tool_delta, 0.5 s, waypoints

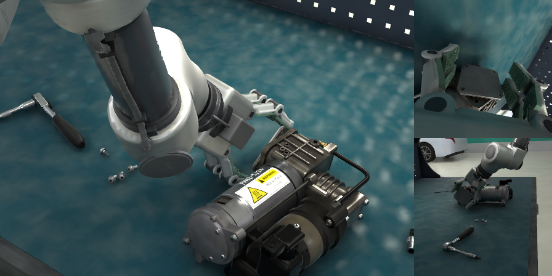R 81 523 672, 54 72 44, 53 -70 49, 82. Camera 576, 2 61 80, 100 -3 0

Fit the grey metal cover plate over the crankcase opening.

R500503503509500498500
